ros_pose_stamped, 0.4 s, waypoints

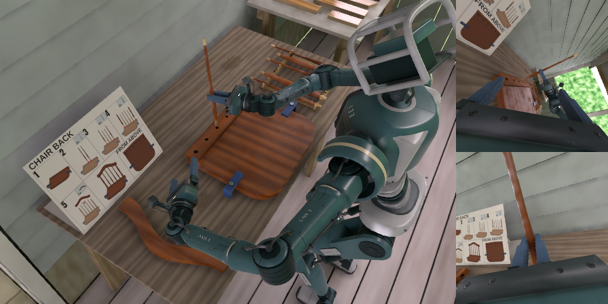R 611 39 946, 97 20 -11, 20 -98 -3, 14. L 491 371 946, 55 -83 -8, -43 -37 82, 110. Base. Camera -8 919 1951, 33 -53 -78, -84 -54 1
right_pose: {position: {x: 0.6105, y: 0.0392, z: 0.9462}, orientation: {x: -0.741, y: -0.064, z: -0.663, w: 0.080}}
right_gripper: {position: 0.0144}
left_pose: {position: {x: 0.4906, y: 0.3709, z: 0.9459}, orientation: {x: 0.735, y: -0.005, z: 0.379, w: 0.562}}
left_gripper: {position: 0.1100}
base: {forward: 0.0000, left: 0.0000, turn_left: 0.000}

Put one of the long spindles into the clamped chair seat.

right_pose: {position: {x: 0.6112, y: 0.0383, z: 0.9382}, orientation: {x: -0.741, y: -0.064, z: -0.663, w: 0.080}}
right_gripper: {position: 0.0000}
left_pose: {position: {x: 0.4904, y: 0.3709, z: 0.9464}, orientation: {x: 0.735, y: -0.006, z: 0.380, w: 0.562}}
base: {forward: -0.0002, left: 0.0000, turn_left: 0.000}
